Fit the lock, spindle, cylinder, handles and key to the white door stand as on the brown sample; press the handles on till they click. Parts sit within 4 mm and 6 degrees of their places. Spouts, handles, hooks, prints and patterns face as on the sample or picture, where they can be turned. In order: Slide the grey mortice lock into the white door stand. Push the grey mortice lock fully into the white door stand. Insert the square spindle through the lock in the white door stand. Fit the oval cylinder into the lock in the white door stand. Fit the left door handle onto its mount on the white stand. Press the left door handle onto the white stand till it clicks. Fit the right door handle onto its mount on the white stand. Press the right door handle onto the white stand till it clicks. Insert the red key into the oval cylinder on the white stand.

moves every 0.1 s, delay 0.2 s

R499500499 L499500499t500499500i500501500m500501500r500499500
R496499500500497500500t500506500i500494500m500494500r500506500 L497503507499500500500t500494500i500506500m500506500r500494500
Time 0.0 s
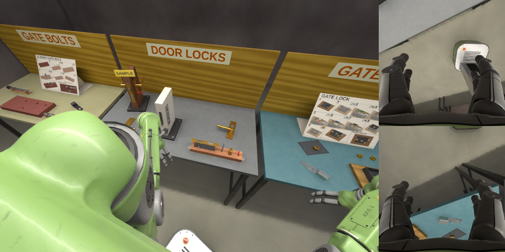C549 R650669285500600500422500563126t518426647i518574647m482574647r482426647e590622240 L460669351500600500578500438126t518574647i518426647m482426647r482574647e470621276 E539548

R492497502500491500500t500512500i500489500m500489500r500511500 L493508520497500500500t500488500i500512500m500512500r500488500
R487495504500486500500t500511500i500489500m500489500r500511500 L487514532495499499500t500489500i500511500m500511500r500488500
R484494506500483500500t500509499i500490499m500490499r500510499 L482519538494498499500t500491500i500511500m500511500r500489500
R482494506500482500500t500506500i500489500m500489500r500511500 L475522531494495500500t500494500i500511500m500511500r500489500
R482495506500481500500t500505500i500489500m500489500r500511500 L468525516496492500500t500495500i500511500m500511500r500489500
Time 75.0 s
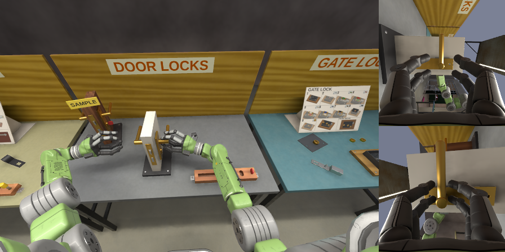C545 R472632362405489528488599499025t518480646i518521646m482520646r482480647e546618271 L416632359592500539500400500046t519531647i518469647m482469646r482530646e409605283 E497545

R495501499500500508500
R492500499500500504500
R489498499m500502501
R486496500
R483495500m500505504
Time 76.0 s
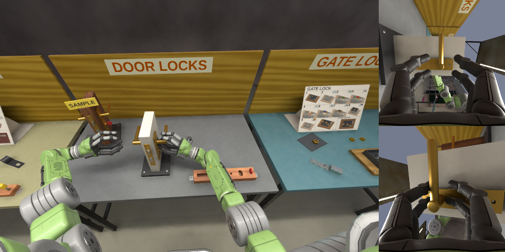C545 R467634362407475528474596498026t518478647i518521646m482514640r482477647e541622274 L416632359592500539500400500046t519531647i518469647m482469646r482530646e407605283 E497545

Rt500513495i500482493m500493501r500520493
R484491499500502499500t500524489i500469484m500478493r500535483
R488492498500502495500t500534480i500460470m500463479r500549466
R492493497501501490500t500537475i500465470m500456471r500553457
R496494497501501487500i500469473m500455470
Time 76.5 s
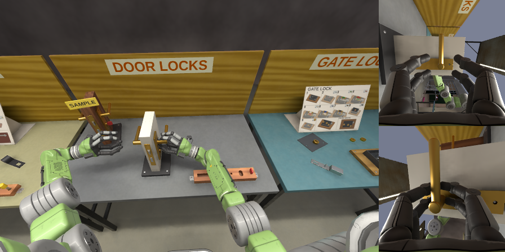C545 R467634362406478528477597499000t518486644i518499638m482513639r482482645e541622274 L416632359592500539500400500046t519531647i518469647m482469646r482530646e407605283 E497545

R499495496501502487500t500531477i500468472m500454469r500551460
R501496496501503489500m500454467e502488490 Le500501500
R502497496501502491500
Rt500528478i500465470m500453464r500550462
R502498496i500465469m500453463
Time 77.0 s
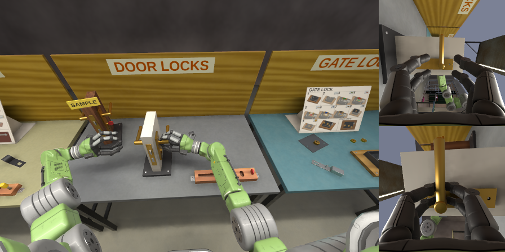C545 R469633362404497527497600499000t518493642i518502639m482515642r482484643e545618271 L416633359592500539500400500046t519531647i518469647m482469646r482530646e409606282 E497545

R504498496
hold
R505498496
hold
Rm500453462
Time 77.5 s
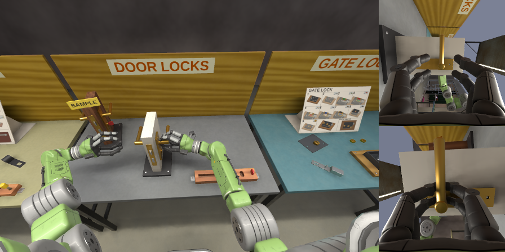C545 R470633362404499527499600499000t518493642i518502639m482514642r482484643e545616271 L417634359592500539500400500046t519531647i518469647m482469646r482530646e409606282 E497545

Rr500549463
Rt500515491i500479487m500472485r500529486
R505498496t500499500i500499500m500499500r500501500
Ri500500501m500501500r500500501
Rt500499499i500500499r500499500
Rt500499499i500499498m500500499r500499499
R503499499t500498500i500499498m500500499r500498500
Rt500487502i500514501m500510501r500490501
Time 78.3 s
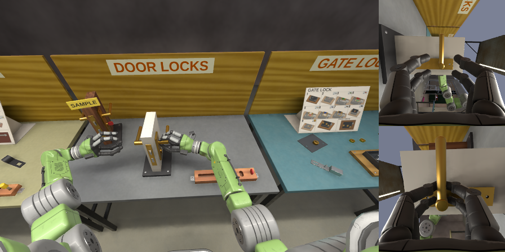C545 R470633362404500527500600500000t518491642i518506642m482518643r482482644e545616271 L416633359592500539500400500046t519531647i518469647m482469646r482530646e409606283 E497545

Rt500482504i500524503m500517503r500486503
Rt500484503i500527503r500489502
Rt500491502i500514503m500507502r500495502
Rt500496501i500504502m500500501
Ri500498501m500497501
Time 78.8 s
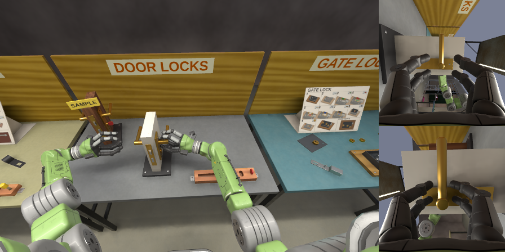C545 R470633362404500528500600500038t518474646i518527645m482532646r482470646e545616270 L416633359592500539500400500046t519531647i518469647m482469646r482530646e409606283 E497545

R508500499t500499500i500498500
R523500500t500499500
R536499501500500499500
R543499501500499497500
R547502501500497492500
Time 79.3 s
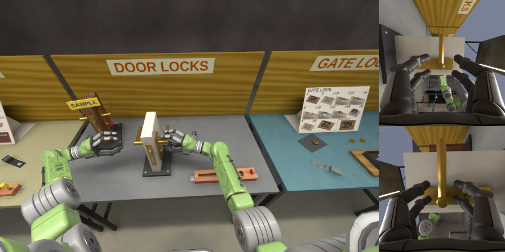C545 R474633362404500528500600500045t518470646i518531646m482531647r482469647e546616270 L416633359592500539500400500046t519531647i518469647m482469646r482530646e409606283 E497545

R550508501499494487500
R550512500499493483500
R549515498499494482500
R546518495499495481500
R544518493499495481500e510497506
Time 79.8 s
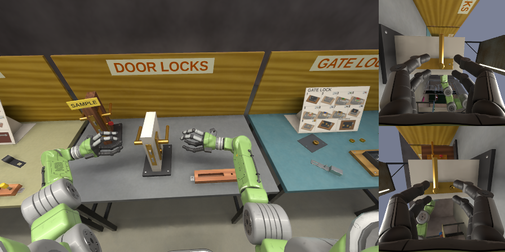C545 R499636363404517522517599500046t518469646i518531646m482531647r482469647e553613273 L416633359592500539500400500046t519531647i518469647m482469646r482530646e409606283 E497545

R542518493499496480500
R542518493499497480500
R542516493499496480500
R543515492498496480500
R544513491498496481500
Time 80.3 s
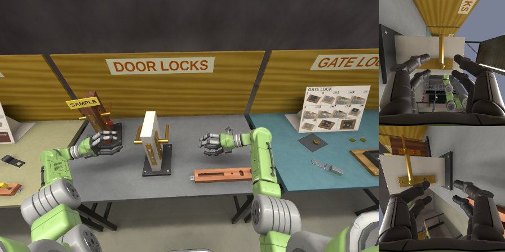C545 R522645360414548515549587501046t518469646i518531646m482531647r482469647e558610276 L416632359592500539500400500046t519531647i518469647m482469646r482530646e409606283 E497545

R544512490498496481500
R544510489497496480500
R542508488497497480500
R539506487497497481500e502501499 Le500499500
R537505486497497481500
